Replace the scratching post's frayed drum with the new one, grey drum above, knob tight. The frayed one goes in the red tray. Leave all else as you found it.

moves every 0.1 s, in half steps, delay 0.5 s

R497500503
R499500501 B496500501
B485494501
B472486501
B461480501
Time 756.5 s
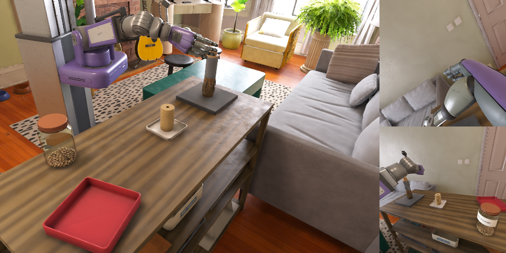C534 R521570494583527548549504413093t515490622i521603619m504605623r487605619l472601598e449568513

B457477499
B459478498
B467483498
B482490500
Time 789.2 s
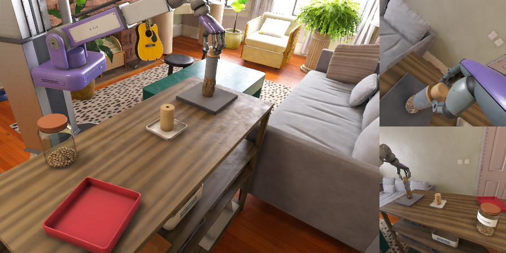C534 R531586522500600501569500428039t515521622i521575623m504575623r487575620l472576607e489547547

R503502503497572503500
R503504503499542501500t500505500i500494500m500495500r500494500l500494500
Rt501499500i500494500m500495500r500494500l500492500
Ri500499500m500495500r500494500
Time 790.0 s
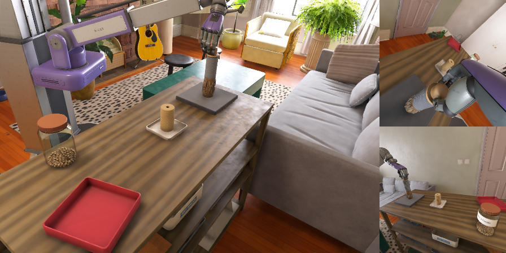C534 R532585522500600499464500407029t514525622i521569623m504568623r487567620l472568608e517546555

R503504503500428500500t501511497
R503504503500406500500t501511497m501497499
R503504503500396500500t501512496i499489498
R503504503500392500500t501514496i499488498m500496498
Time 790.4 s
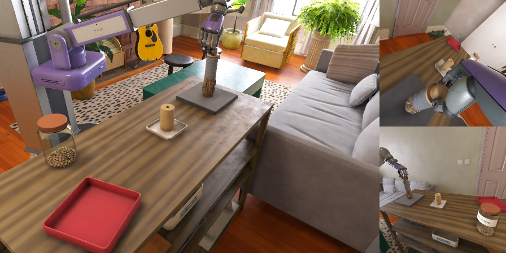C534 R531585522500600500465500406028t515524622i521568623m503566623r487560620l472562608e517545555

R503504503499392499500t501515495m500495498
R503504503500392497500i499487497
R501504501501392499500
R501504501501392499500t502515496m500496499
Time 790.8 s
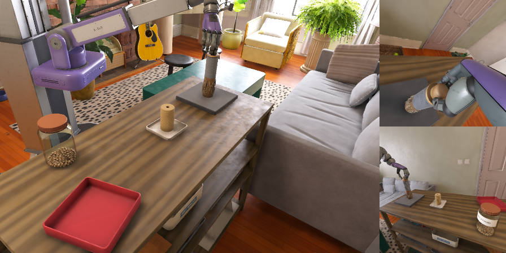C534 R532585522499600500529500404026t515526622i521568623m504566623r487560620l472562608e500546554

R503504503501392499500
R501502501501390499500
R501502501501394501500
R501502501501406501500
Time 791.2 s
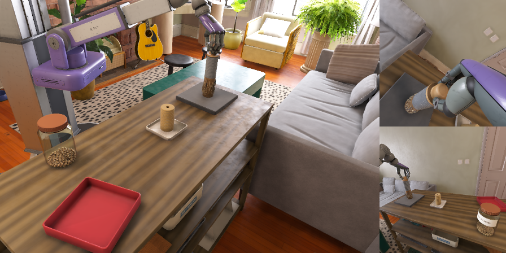C534 R532585522499600499589500455025t515526622i521567623m504566623r487560620l472562608e486546540

R501502501503426500500
R501500501503458500500
R501498501
hold
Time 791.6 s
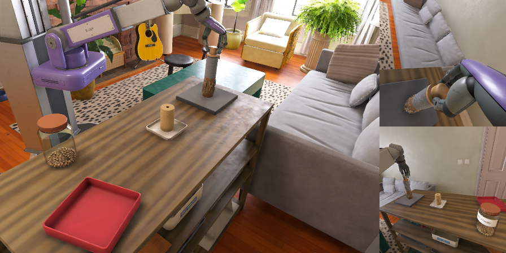C534 R532585522500600499594500533026t515526622i521567623m504566623r487560620l472562608e488546522

hold
hold
R504502501500502500500t500508498i500494499m500498499
R504504501500506500500t500499500i499500500m500499500
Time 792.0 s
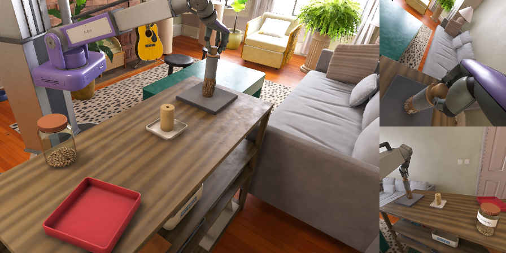C534 R532585522501600500577500564026t515526622i521567623m504566623r487560620l472562608e494545514

R501504501i500501500m500501500r500501500l500501500
R501504501499508501500i500501500m500501500
R503504500499538501500t500499500i500501500m500501500r500502500l500502500
R504504501500572500500i500501500m500501500r500502500l500502500
R503504503500594500500t500495500i500505500m500505500r500505500l500506500
R502504504500604500500i500506500m500507500r500509500l500509500
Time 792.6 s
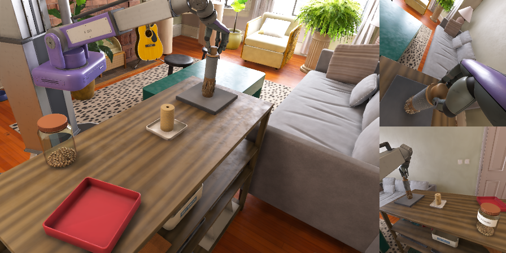C534 R532585522501600500579499562028t515524622i521568623m504566623r487560620l472562608e493545515

R501504501499606499500t500498500i500504500r500510500l501509500
R501504501497606500500r500509500l501505500
R503504503499608501500i500499500l500503500
R503504503499608501500l500503500
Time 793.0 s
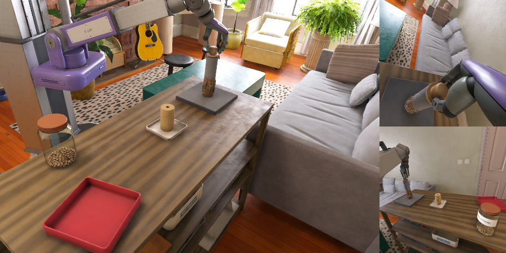C534 R532585522500600500596500529031t515523622i521570623m503568623r487562620l472564608e487546524

R503504503497606500500
R503504503497606500500
R503502503499608501500
R504502501499606501500t500502500i500493500m501498500r500497500l500498500
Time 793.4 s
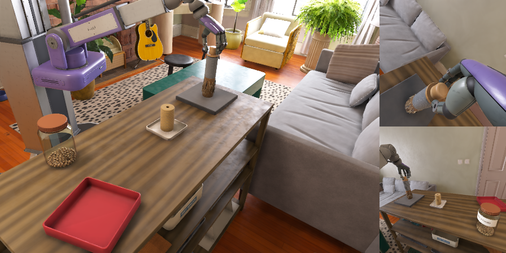C534 R531585522500600501588501452039t515520622i521575623m503574623r487574620l473574608e487546543

R504504501499592501500t500506500i500490500m501494500r500494500l500495500
R503504503500572503500i500489499l500496500
R503504503500544503500t500505500m500494500r500494500l500495500
R503504503t501499500i500496500m500494500r500494500l500493500
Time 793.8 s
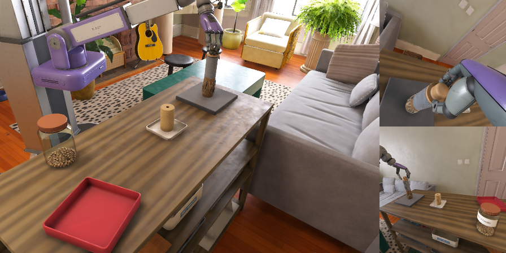C534 R531585522501600501527500404039t515520622i521574623m503574623r487575620l473576607e502546555

Rm500494500r500494500l500493500
Rt501503499m500499499r500494500l500494500
Rt501509498i499493499m500498499r500495500l500495500
R504504504501494501500t502515496i499490498m500497498
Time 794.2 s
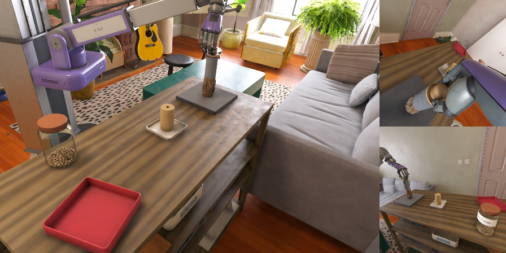C534 R532585521501600500466500406029t514524622i521567623m504569623r487570620l473572607e517545555

R503504503500462500500t502517495i499488497m500495498
R503504503500426500500
R503502503500404500500
R503502503500396500500t501515496i500487497
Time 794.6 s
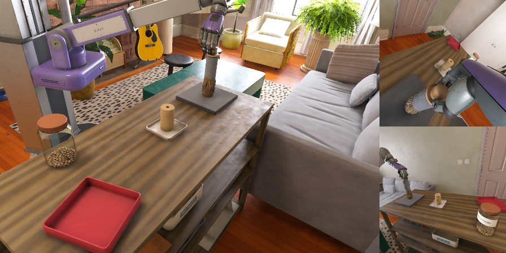C534 R531585521500600500463500407028t514523622i521567623m504566623r487562620l473564608e517545555

R501504501499392499500
R501504501499390499500
R503502503501392499500
R501502501501392499500
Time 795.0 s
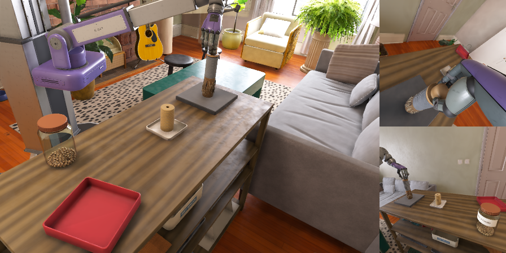C534 R532585522499600500499500400026t515526622i521567623m504566623r487560620l473561608e505546555

R501502501501392499500
R501502501501390499500
R501502501501390499500
R503502500501394499500
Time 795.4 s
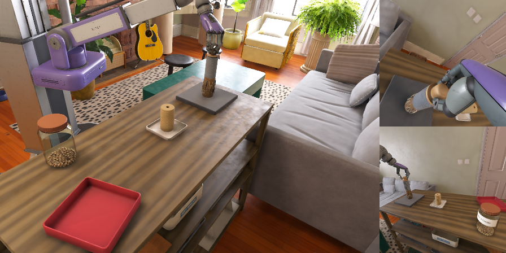C534 R532585522499600500572500431025t515526622i522567623m504566623r487560620l473561608e488546545

R503502500501408499500
R503502500501426499500
R503500500501456501500
R503498500
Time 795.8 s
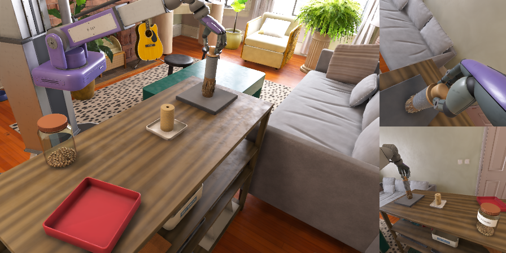C534 R532585522499600499600501504025t515526622i522567623m504566623r487560620l473561608e486546526

hold
hold
R501504501500500500500
hold
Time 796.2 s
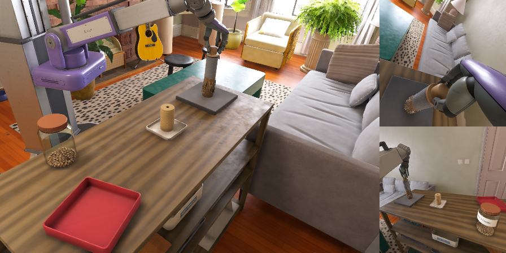C534 R532585522501600499579500561026t515526622i522567623m504566623r487560620l473561608e493545515

R504500501
R504488501
R500474500
R497464494500504500500
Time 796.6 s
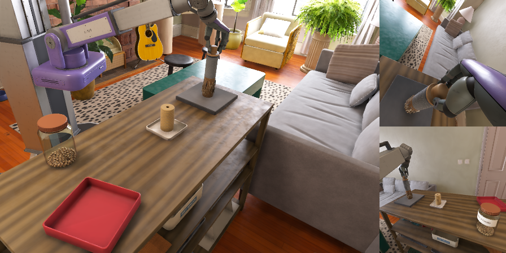C534 R532585522500600500577500563025t514526622i522567623m504566623r487560620l473561608e494545514

R491462486500512500500
R482482475500520500500
R473504464500528500500
R470520459500534500500
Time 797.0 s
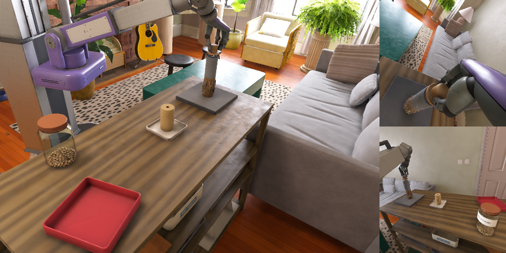C534 R531581522500600500577500563026t514526622i522567623m504566623r487560620l473561608e494542514

R469528457500536500500
R469536460500538500500
R472540463499538501500
R476546467499536501500
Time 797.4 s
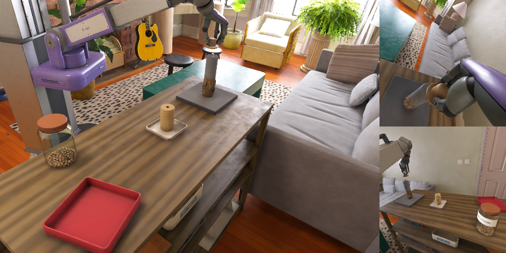C534 R527577516501600500586500552026t514526622i522567623m504566623r487560620l473561608e487538512

R478552471499538501500
R482558475500538500500
R484560477500538500500
R485564478499536501500
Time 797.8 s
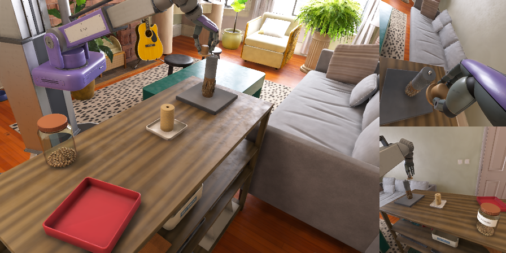C534 R520583507501600500597499526026t514526622i522567623m504566623r487560620l473561608e477544510

R485564481499536501500
R485566481499538501500
R485564481500538500500
R485564481500538500500
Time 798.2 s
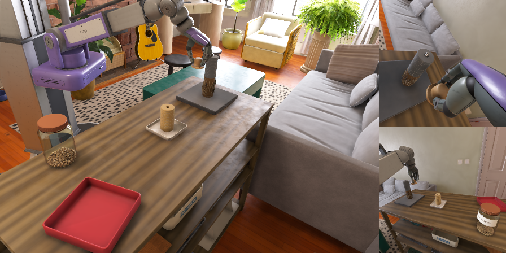C534 R515595501501600501600499497026t514526622i522567623m504566623r487560620l473561608e470554512

R487562482497538500500
R488564481497538500500
R487566482499534501500
R490570485499528501500
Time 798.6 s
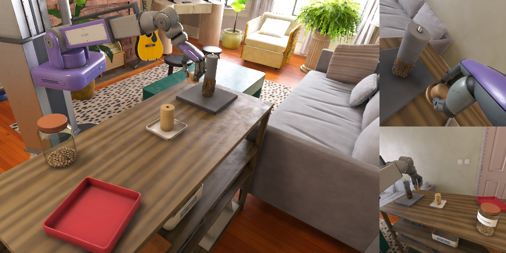C534 R512609496500600501595500469026t514526622i522567623m504566623r487560620l473561608e465566515

R494572492500520500500
R499562499
R500542500499502501500
R501522501
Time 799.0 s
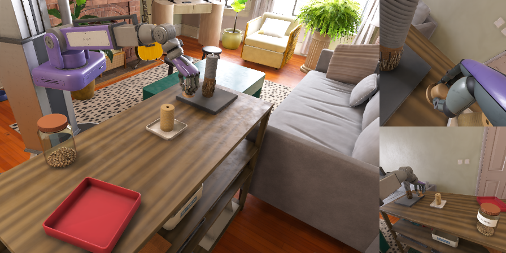C534 R508622491500600500583500445026t514526622i522567623m504566623r487560620l473561608e463578518

hold
hold
hold
hold
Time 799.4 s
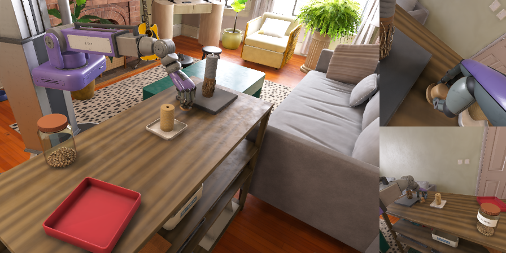C534 R507634490500600500578500437026t514526622i522566623m504566623r487560620l473561608e463588519

hold
Ri498486497m500496499
R501502501
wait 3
R503504503
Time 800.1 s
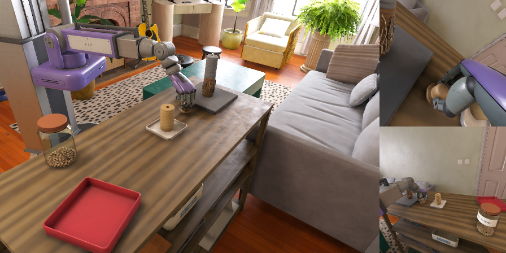C534 R507635490500600500578500437026t514526622i522566623m504566623r487560620l473561608e463588519

R503508503
R501510501
R503510500
R503512500500502500500
R503514503
R503512503
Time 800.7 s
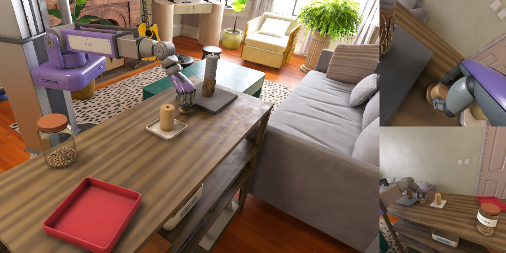C534 R507635490500600500578500437026t514525622i521566623m504566623r487560620l473561608e463589519

R501502501
hold
hold
hold
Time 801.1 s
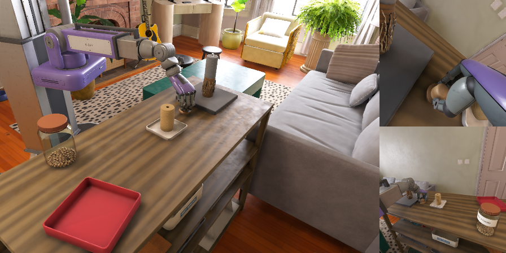C534 R507637490500600500577500437026t514525622i521566623m504566623r487560620l473561608e463590519

hold
hold
Rt501514496i500488497m501497499
Rt501507499i500494499m500499500
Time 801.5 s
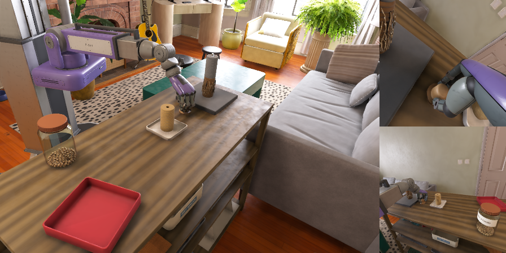C534 R507637490500600500577500437026t514525622i521566623m504566623r487560620l473561608e463590519

R501500501t501500500i499500500m499500500
Rt500499500i499501500m500501500r500501500l500501500
hold
Rt500499500i500501500m500501500r500502500l500502500
R503500503i500501500m500502500r500502500l500502500
R503488503t500495500i500506500m500506500r500506500l500506500
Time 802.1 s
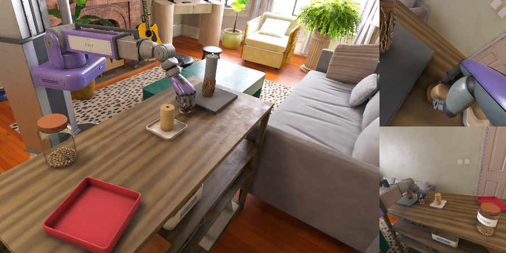C534 R507637490500600500577500437027t514525622i521567623m504566623r487560620l473561608e463590519

R503472503t500493500i500509500m500509500r500512500l500510500
R504446504501502499500t501491500i500511500m500510500r500517500l499516499
R507426510503504497500t501491500i500510500m500511500l500516498
R514422524507512493500t501490500i501510500m500511500r500514500l500515497
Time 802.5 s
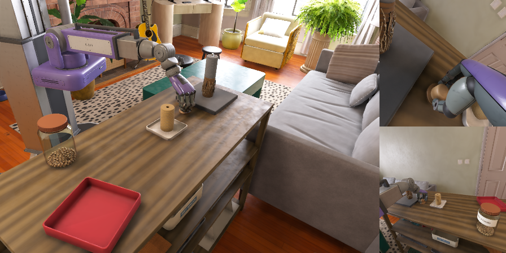C534 R507637490500600500577500437030t514523622i520569623m504568623r487561620l473563608e463590519

R521426536509520487500r500510499
R527430547512524484500t500497500
R532428554514528483500
R533426555514530483500r500501500
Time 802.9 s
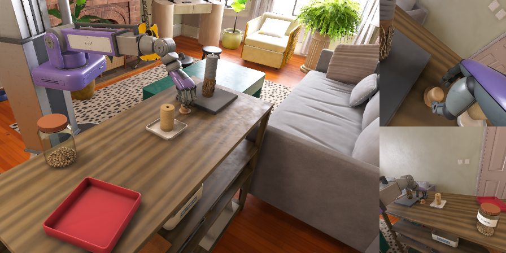C534 R507625491502600501576499435051t515514622i520580623m504580623r487578620l472579607e464580520

R533426555515530481500
R532426557513528480500
R530428556512528481500
R529436551512526484500
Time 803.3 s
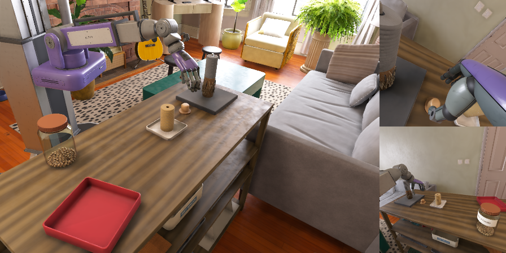C534 R512610499512599507566498425064t515508622i521587623m504587623r487588619l472588605e466568528

R526450543511520485500
R518466528508514488500
R512480517505510494500
R507492510
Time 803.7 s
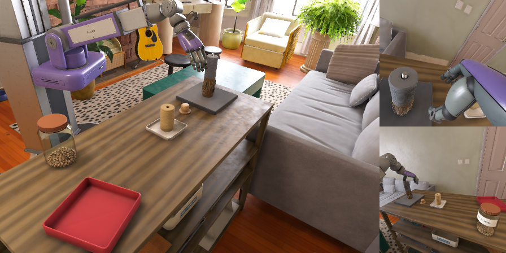C534 R519593511529595512547497412064t515508622i521587623m504587623r487588619l472588605e470555540

hold
hold
hold
hold
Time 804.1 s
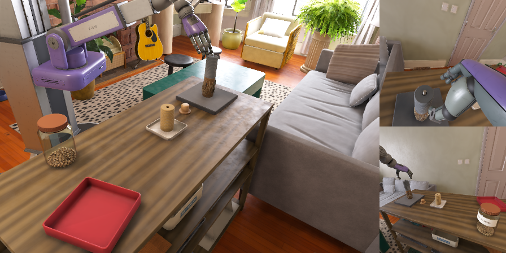C534 R524582518540591514533500406064t515508622i521587623m504587623r487588619l472588605e472549546

R506514503
R512526505
R522544509
R527558512t500502500m500498500r500498500
R526560510499500499500t500506500i500497500m500495500r500494500l500498501
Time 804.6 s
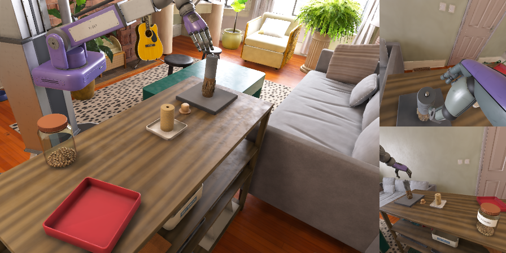C534 R524581519540591514532501405064t515508622i521587623m504587623r487588619l472588605e472549546

R520550508
R516536507m500495500r500495500l500497501
R512524505i500497500m500494500r500495500l500496501
R507514504i500497500m500494500r500495500l500496501
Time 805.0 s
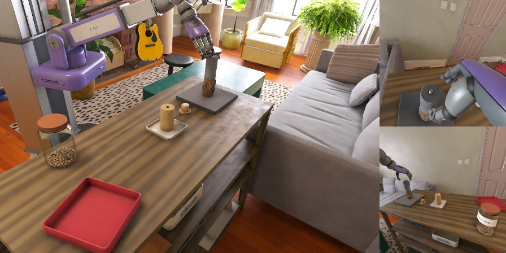C534 R528589521540591514532501405064t515508622i521587623m504587623r487588619l472588605e475556547

Rt500501500i500497500m500494500r500495500l500496501
Rt500502500i500497500m500494500r500495500
Rt500503500i500497500m500499500r500495500l500498501
Rt500504500i500497500m500500499r500495500l500496501
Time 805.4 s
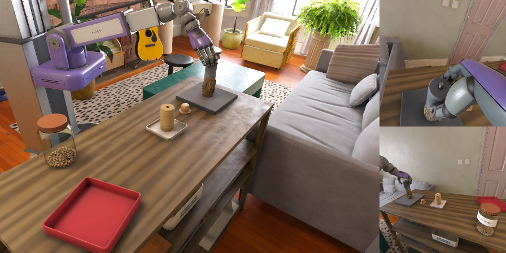C534 R531597522541590514532500405053t515514622i521583623m504580623r487581619l472585606e477562548

Rt500499500i500497500r500495500l500496501
Rt500500499i500501500m500497500r500499500l500495501
Rt500507499i500497500m500495500
Rt501515497i499493500m500494499
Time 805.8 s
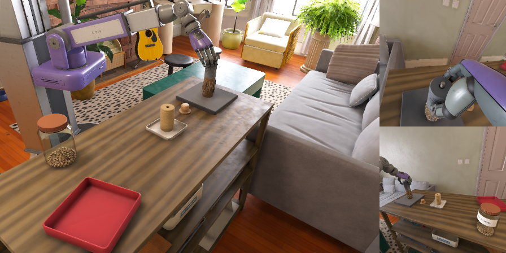C534 R531597522541590514532500405048t515515622i521579623m504576624r487575619l472581607e478563548

Rt501518496i499491499m501493498
Rm501492498
Rt501517496i500491499m501491498r500499500l500498500
Rm500491498
R504502501
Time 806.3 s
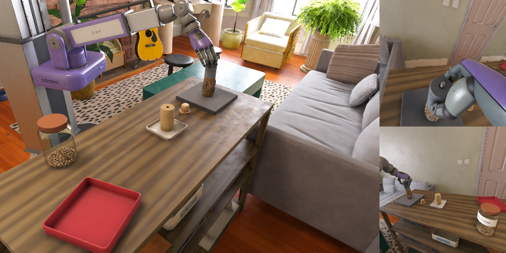C534 R531597522540590514532500405044t515518622i521578623m503577623r487572619l472575608e478563548

R504490501
R501476501
R501452501
R503432503
R503422503
R501420501
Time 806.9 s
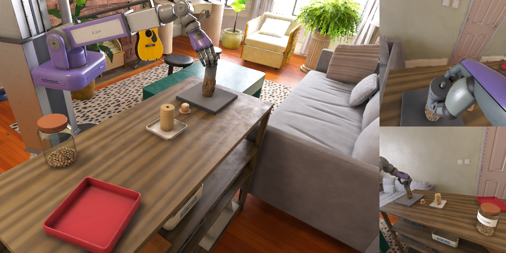C534 R531596522540590514532500405044t515518622i521578623m504576623r487571619l472573608e478562548

R503420500
R506424500
R510442493500498500500
R516466482500496500500
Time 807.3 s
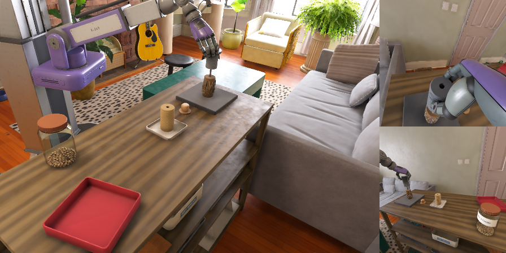C534 R531582522540590514532500405044t515518622i521578623m504576623r487571619l472573608e479550548

R527500468500494500500
R537530458500490500500
R542556449500486500500
R545572443500484500500
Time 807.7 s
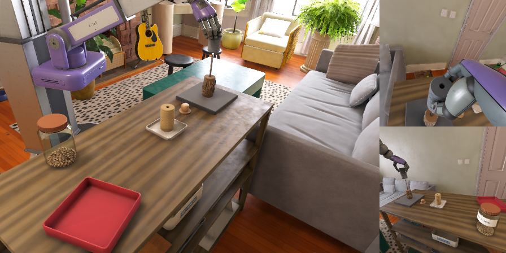C534 R532565520540591514533500406044t515518622i521578623m504576623r487571619l472573608e480536547

R545580443500484500500
R542584446499484499500
R541588450499484499500
R539592452500484500500
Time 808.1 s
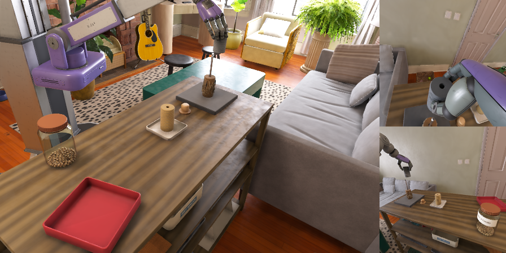C534 R538570512539591517540500408044t515518622i521578623m504576623r487571619l472573608e486539537

R538592451500484500500
R538592453500484500500
R538594453500484500500
R535594456499486499500
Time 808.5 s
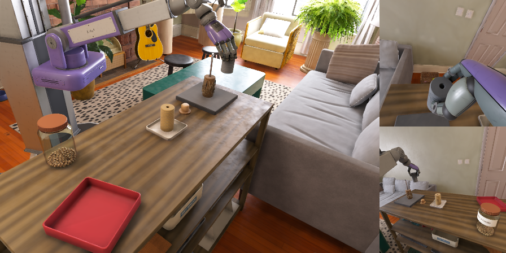C534 R547588500536591522551500414044t515518622i521578623m504576623r487571619l472573608e492553523

R526588467499490499500
R516582482500494500500
R507562493
R504538498
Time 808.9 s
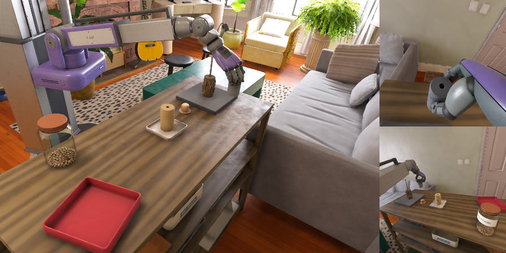C534 R556610488533591527563501422044t515518622i521578623m504576623r487571619l472573608e499569510

R501520501
hold
hold
hold
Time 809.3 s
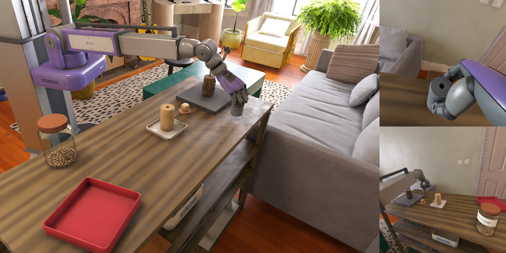C534 R559623485532590528566500425044t515518622i521578623m504576623r487571619l472573608e502583503

R504504501t500510498i500495500m500495499
R504502501t500501500i500499500m500499500
Rt500499500i500501500m500501500r500501500l500501500
Rm500501500
Ri500501500m500501500r500502500l500502500
R501502501t500499500i500501500m500501500r500502500l500502500
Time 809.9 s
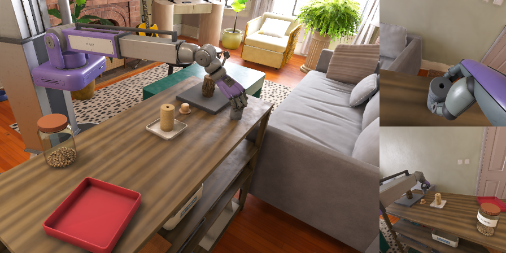C534 R559625485532590528566500425044t516518622i521577623m504576623r487571619l472573608e502585503

R497490497t500496500i500505500m500505500r500505500l500505499
R491476495t500492500i500508500m500508500r500511500l500510498
R481458491i500508500m500508500r500514500l500512497
R473446491500502500500t499495500i500504500
R461452507500508500500l500505498
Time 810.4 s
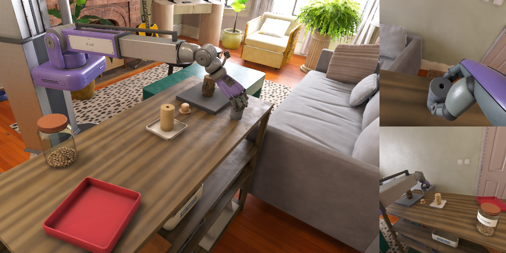C534 R559625485532590528566500425048t516516622i521579623m503578623r487573619l472575608e502585503

R449468529501516499500
R438476549501522496500
R429482562501526496500
R425484569503526497500
